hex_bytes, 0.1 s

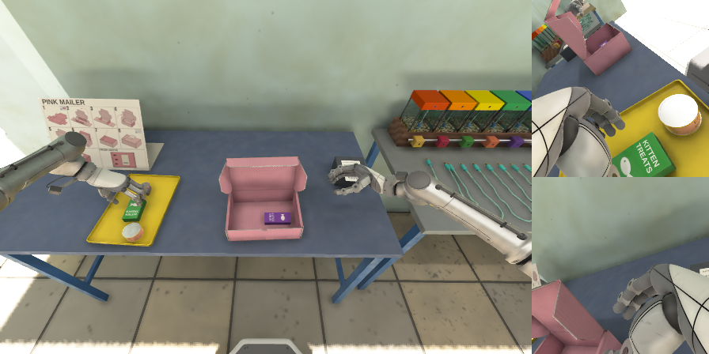R 228 563 475, -90 42 -10, -9 4 100, 48, tips 13 19 134, 25 83 135, 7 83 135, -11 84 131. L -499 656 468, 0 100 0, -100 0 -5, 71, tips 11 -7 134, 25 -94 135, 6 -94 135, -11 -95 131. Base. Head 0 48. Camera 729, 0 74 67, 100 0 0

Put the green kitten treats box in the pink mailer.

80080080080080080089A8008008008008008008008008008008008007FE7FD88C80080080050B80080080080080080080080E800800800800800800800800800
